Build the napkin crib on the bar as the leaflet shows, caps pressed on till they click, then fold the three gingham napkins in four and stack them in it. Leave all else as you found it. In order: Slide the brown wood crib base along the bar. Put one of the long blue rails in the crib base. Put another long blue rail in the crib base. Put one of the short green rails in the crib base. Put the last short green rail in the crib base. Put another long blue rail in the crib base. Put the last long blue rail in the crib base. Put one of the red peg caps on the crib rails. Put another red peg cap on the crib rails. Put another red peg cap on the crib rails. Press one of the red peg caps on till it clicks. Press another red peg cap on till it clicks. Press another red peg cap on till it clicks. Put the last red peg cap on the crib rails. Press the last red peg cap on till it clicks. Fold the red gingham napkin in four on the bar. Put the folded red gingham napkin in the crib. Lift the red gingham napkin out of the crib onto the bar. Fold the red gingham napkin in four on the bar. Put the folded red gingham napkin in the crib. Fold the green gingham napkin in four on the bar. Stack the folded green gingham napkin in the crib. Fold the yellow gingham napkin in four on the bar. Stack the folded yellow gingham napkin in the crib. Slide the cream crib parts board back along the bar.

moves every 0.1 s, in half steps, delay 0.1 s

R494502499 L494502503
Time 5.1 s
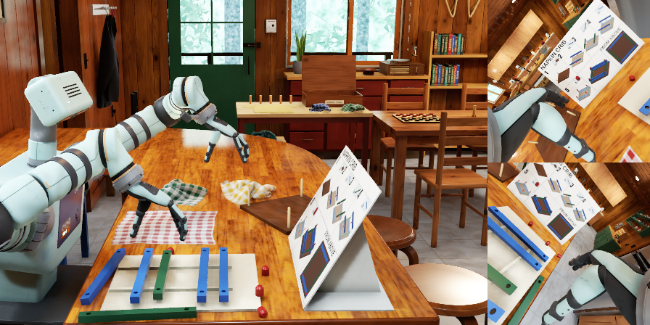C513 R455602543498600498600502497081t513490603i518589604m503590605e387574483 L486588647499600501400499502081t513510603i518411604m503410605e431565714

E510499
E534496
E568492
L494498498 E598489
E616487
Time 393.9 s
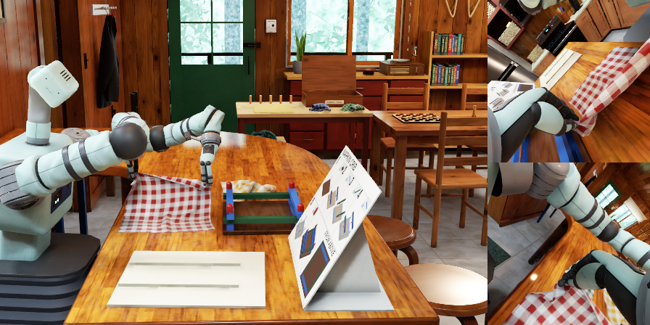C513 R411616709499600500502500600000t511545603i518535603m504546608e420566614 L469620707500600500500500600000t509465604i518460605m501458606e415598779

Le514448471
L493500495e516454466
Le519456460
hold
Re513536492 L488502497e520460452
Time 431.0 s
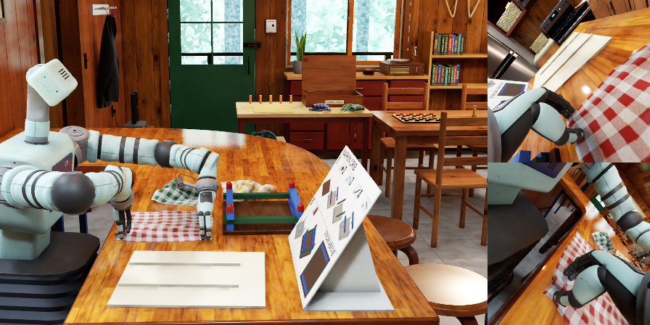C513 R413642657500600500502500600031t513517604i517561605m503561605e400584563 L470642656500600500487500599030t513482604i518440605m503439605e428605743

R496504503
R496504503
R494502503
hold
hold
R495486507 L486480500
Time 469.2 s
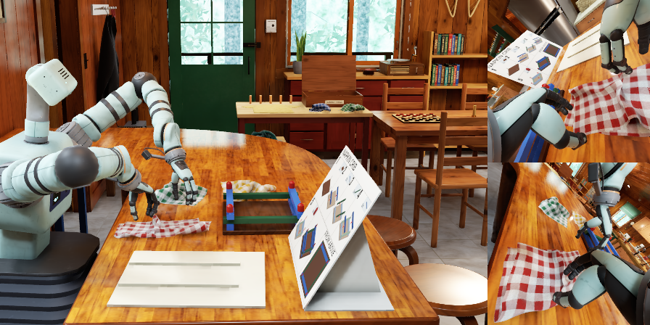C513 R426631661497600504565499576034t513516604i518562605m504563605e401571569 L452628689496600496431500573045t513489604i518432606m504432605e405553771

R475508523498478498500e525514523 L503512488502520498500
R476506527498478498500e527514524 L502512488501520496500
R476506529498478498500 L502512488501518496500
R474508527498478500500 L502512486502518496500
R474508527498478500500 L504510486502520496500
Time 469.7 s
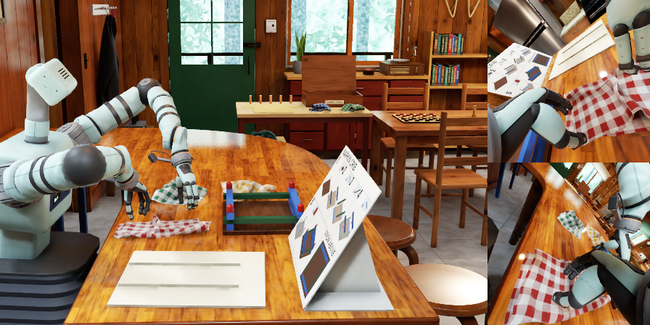C513 R421632667498600502547499588034t513516604i518562605m504563605e405571573 L455631686497600498446500584045t513489604i518432606m504432605e409559770

R474508527500478498500 L502510486502520498500
R476508527500478498500 L502512486500518498500
R476510527498478498500 L503514488501518496500
R474514527498478498500 L503520488502518496500
R479528522498484498500 L499530492502512498500
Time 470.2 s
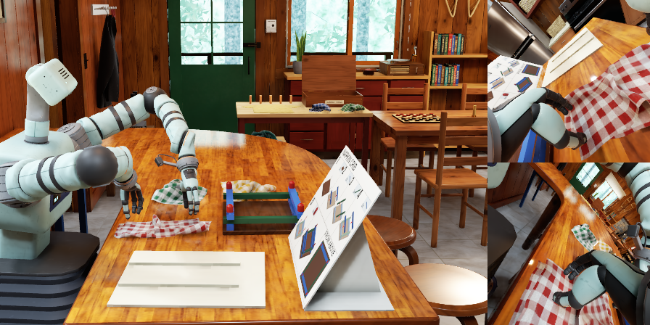C513 R417633673499600501527500596034t513516604i518562605m504563605e410573579 L458633683499600499463500593045t513489604i518432606m504432605e414566769

R486540516 L497536496500504498500
R491536511500498500500 L494532497
R491526507 L494522499
R490514503 L494510499
L492504499
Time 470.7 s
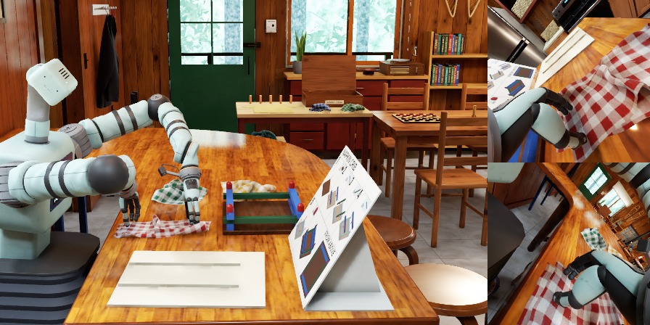C513 R415641677500600501520500598034t513516604i518562605m504563605e414579583 L459641682500600500468500595045t513489604i518432606m504432605e417571767

R492504503 L492502499
hold
hold
hold
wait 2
R494504501 L496500499
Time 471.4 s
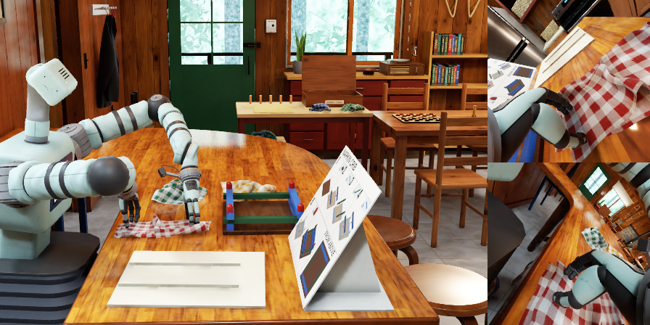C513 R415641677500600501520499598034t513516604i518562605m504563605e414580583 L459641682500600500468500595045t513489604i518432606m504432605e417572767

hold
hold
R492502501
hold
R492504503
R492510503 L494506499
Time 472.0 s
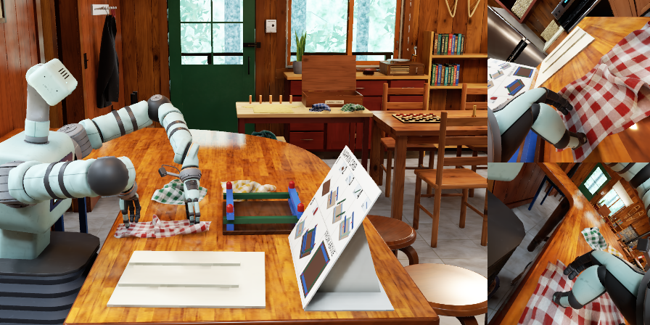C513 R415641676500600501520499598034t513516604i518562605m504563605e414580582 L459641682500600500468500595045t513489604i518432606m504432605e417572767

R492514503 L494510499
R492512503 L494506497
R492508503 L494500497
hold
L494502499
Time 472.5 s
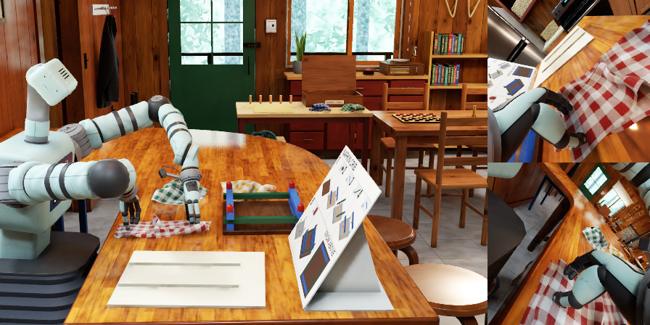C513 R415643676500600501520499598034t513516604i518562605m504563605e415581582 L459642682500600500468500595045t513489604i518432606m504432605e417572767

hold
hold
hold
R492506501 L496502498502502500500
R492506501498498500500 L499502496502504500500
R490506499498496500500 L501502494500504498500
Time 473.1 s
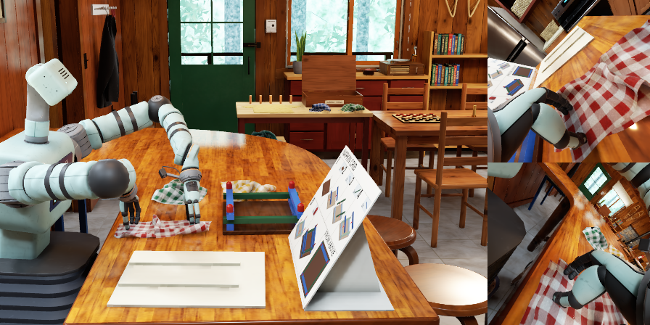C513 R415643676500600501520499598034t513516604i518562605m504563605e415581582 L459642682499600500469500595045t513489604i518432606m504432605e418573767

R490506499498496500500m499499500 L503502492500504498500
R490506499498496502500 L503502492500506498500
R490506499498496502500 L501504494500506498500
R490506499498496500500 L501504494502504498500
R490506499498496500500 L503502492502504498500
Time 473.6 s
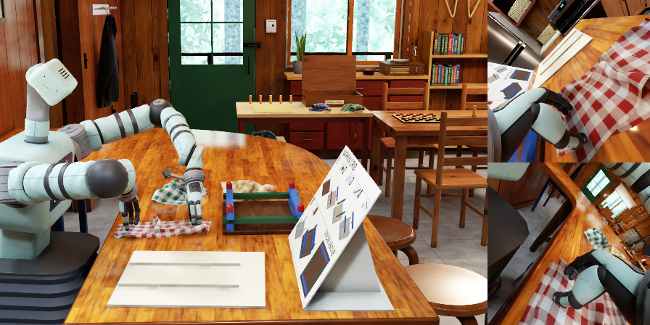C513 R415643675500600500516500599034t513516604i518563605m503563605e414581582 L461643680500600500474500597045t513489604i518432606m504432605e419575766

R490508499500496500500m501500500 L503502492500504500500m499500500
R490508499500496500500 L503504494500504500500
R490506497498496500500 L503504494502506498500
R490506497498496500500 L505504493502506498500
R490508499498496500500 L505504493500504498500t499500501m500499501
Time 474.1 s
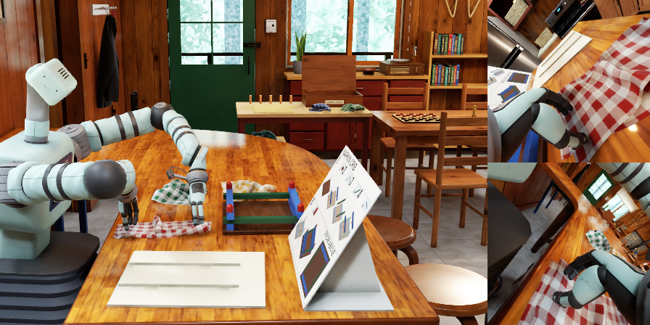C513 R414643675500600501513499599034t513517604i518563605m504562605e413581580 L463643679500600500479500598044t513489604i518432605m503433605e421578764

R490506499498496500500 L503504492500504498500
R490506499498496502500i500498500 L503504494502504500500m500498501
R490506499498496502500 L503504494502506500500
R492506499498496500500 L505504493500506498500
R492506499500496500500 L505504493500504498500
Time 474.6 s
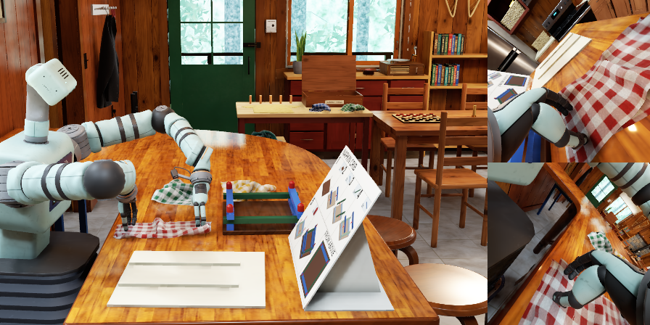C513 R414643674500600500509500600034t513516604i517563605m504562605e413581580 L465642677499600500484500599045t513490605i518432606m503433605e422581762

R490506497500496500500 L503504494502504498500
R490506497498496500500 L503504494502506500500t499498499m500497500
Ri501498499 L503502494
R492508501
Rm499500500 L496504499500500498500
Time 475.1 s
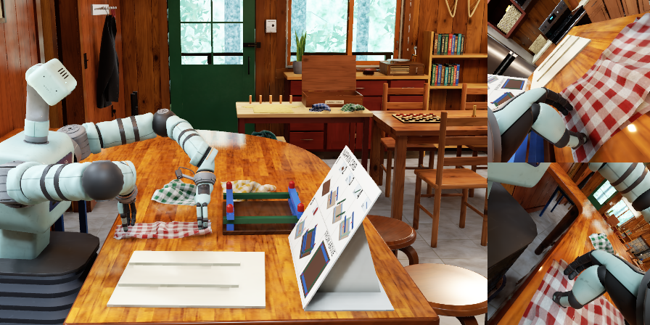C513 R414643673500600500506500600033t513516604i518562605m504562605e412581579 L467642676499600500489500599044t513489604i518432606m503432605e423583760

Lt500501500
Rt500499501i500501501 L496502499
hold
Rt500498501i499502501m500501501
Lm500499501
hold
Rt500497500m501500500 Lt501501501
Ri500502500
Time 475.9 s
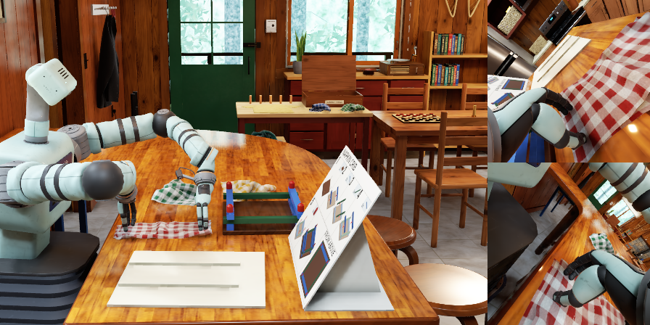C513 R414643673500600500506500600033t512517605i517562605m503563605e412581579 L467642676500600500489500599045t513490605i518432606m504432605e423583760

hold
R490506503
R486506500 Lt500500499
R486506500t501497500m500501500
R486506502 L496502499
R484506502 L496500499
R484506500
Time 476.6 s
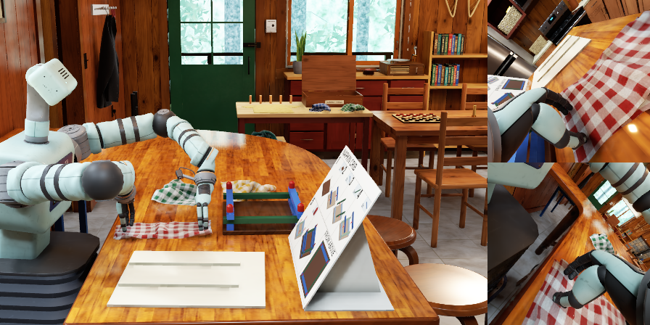C513 R413643672500600500506500600034t512516605i517563605m504563605e412581578 L468642676500600500489500599045t513489604i518432606m504431605e423583760

R486506500i501501500 L494502501m499499500
R484506502 Lm499500500
R484506502 L494502499
R486506502m500499500
Rt501499500
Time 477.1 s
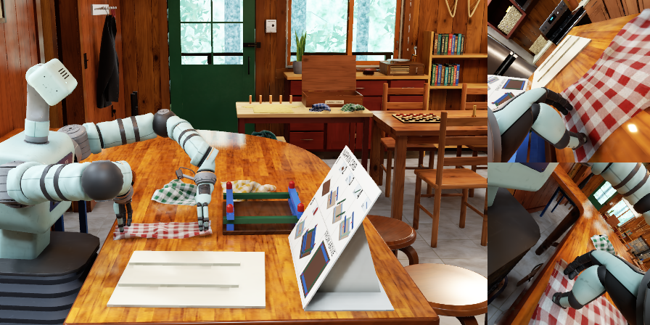C513 R411643672500600500506500600035t512515604i518563605m504563605e412581578 L468642676500600500489500599045t513489604i518432606m503431605e423583760

hold
hold
R492490503 L494488499m500501500
R492474501 L494472501
R499464494500506500500t500501500 L489462507502494500500
R504464484500514500500i499499500 L484460512500486500500
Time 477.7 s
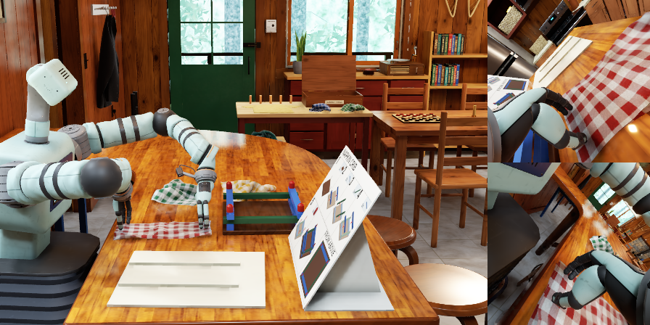C513 R411640672500600500506500600036t513515604i518563605m504562605e411578578 L468640676500600500489500599045t513489604i518432606m503432606e423581761

R509472475500518502500 L482470518500482500500
R514482471500522502500 L481482522502480500500
R518490470500524502500 L483486522500478502500
R518490468500522502500 L483488522500478502500
R518490470500522502500 L483488522502478502500
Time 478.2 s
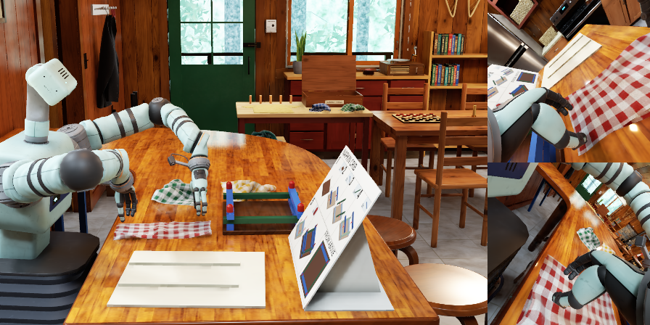C513 R415632664498600501524499597034t513515604i517562605m504562605e402573569 L464632681498600499472500596045t513489604i518432606m503432605e418573767

R516488470500522502500 L481488522502478502500
R516488470500522502500 L481488522500478502500e500498498
R516488470500522500500 L481488522500480502500e503498492
R513490473500520500500 L483490520502482500500
R511492479500516502500 L486492516502484500500
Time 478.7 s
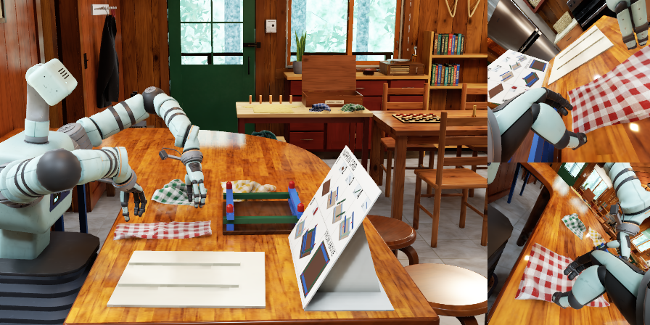C513 R421629655497600503543499590034t513515604i517562605m504562605e392571561 L461628687496600498453500588045t513489604i518432606m503432605e412565771

R508494485498512502500 L489494511500488500500
R505496493498508500500 L491498509500492500500
R500498498
R496500501500502500500
hold
